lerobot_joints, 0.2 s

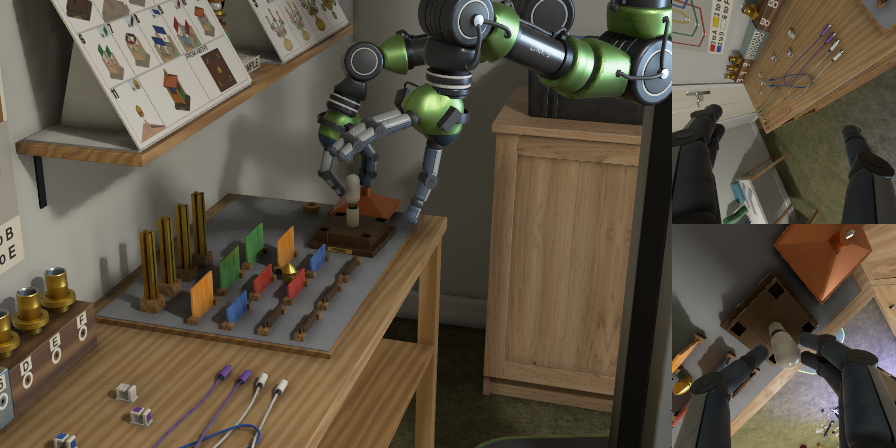R joints -6 0 83 13 -57 152, 470 -172 132, -18 -10 -98, -85 -48 21, 33, tips 0 -26 146, 12 25 146, -12 24 147. L joints 29 -7 121 1 -109 -5, 461 419 343, 65 29 -71, -65 -29 -71, 126, tips 0 75 145, 12 -74 147, -12 -74 147. Torso joints 819. Base. Camera 553 1686 790, -3 -93 -37, -100 3 0
{"right_j1.pos": -5.7, "right_j2.pos": -0.2, "right_j3.pos": 82.9, "right_j4.pos": 13.1, "right_j5.pos": -57.4, "right_j6.pos": 151.7, "right_grip.pos": 26, "right_thumb_x.pos": 0.0, "right_thumb_y.pos": -26.0, "right_thumb_z.pos": 145.8, "right_index_x.pos": 11.5, "right_index_y.pos": 24.6, "right_index_z.pos": 146.4, "right_middle_x.pos": -11.5, "right_middle_y.pos": 24.4, "right_middle_z.pos": 146.5, "left_j1.pos": 28.8, "left_j2.pos": -6.8, "left_j3.pos": 121.2, "left_j4.pos": 0.6, "left_j5.pos": -109.5, "left_j6.pos": -4.6, "left_grip.pos": 100, "left_thumb_x.pos": 0.0, "left_thumb_y.pos": 75.2, "left_thumb_z.pos": 145.4, "left_index_x.pos": 11.5, "left_index_y.pos": -74.1, "left_index_z.pos": 146.5, "left_middle_x.pos": -11.5, "left_middle_y.pos": -74.1, "left_middle_z.pos": 146.5, "t1.pos": 819.5, "forward.pos": 0.0, "left.pos": 0.0, "turn_left.pos": 0.0}

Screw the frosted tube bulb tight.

{"right_j1.pos": -4.7, "right_j2.pos": 0.5, "right_j3.pos": 82.2, "right_j4.pos": 22.2, "right_j5.pos": -64.4, "right_j6.pos": 127.3, "right_grip.pos": 27, "right_thumb_x.pos": 0.0, "right_thumb_y.pos": -26.1, "right_thumb_z.pos": 145.8, "right_index_x.pos": 11.5, "right_index_y.pos": 25.0, "right_index_z.pos": 146.8, "right_middle_x.pos": -11.5, "right_middle_y.pos": 24.5, "right_middle_z.pos": 146.4, "left_j1.pos": 28.8, "left_j2.pos": -6.8, "left_j3.pos": 121.2, "left_j4.pos": 0.6, "left_j5.pos": -109.5, "left_j6.pos": -4.6, "left_grip.pos": 100, "left_thumb_x.pos": 0.0, "left_thumb_y.pos": 75.2, "left_thumb_z.pos": 145.4, "left_index_x.pos": 11.5, "left_index_y.pos": -74.1, "left_index_z.pos": 146.5, "left_middle_x.pos": -11.5, "left_middle_y.pos": -74.1, "left_middle_z.pos": 146.5, "t1.pos": 819.5, "forward.pos": 0.0, "left.pos": 0.0, "turn_left.pos": 0.0}
